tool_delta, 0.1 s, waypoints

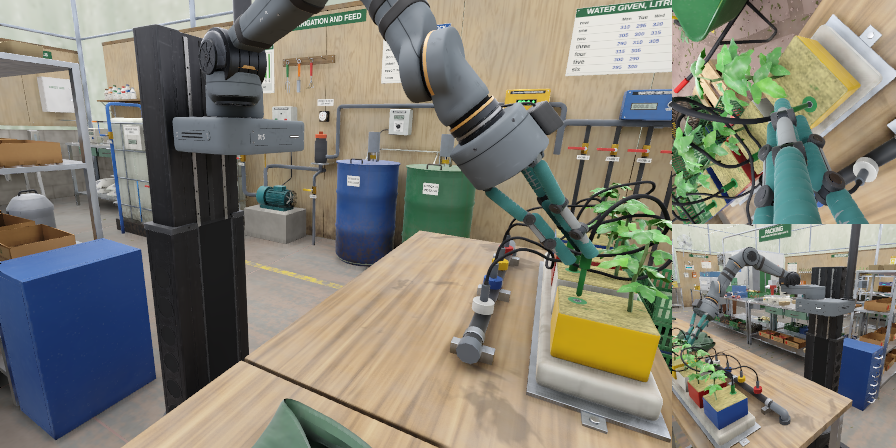R 314 142 447, 66 74 -12, -52 34 -79, 15. Base. Camera 320, 1 25 97, 100 -2 0

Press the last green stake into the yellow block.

R488508515499500499485 B500500500
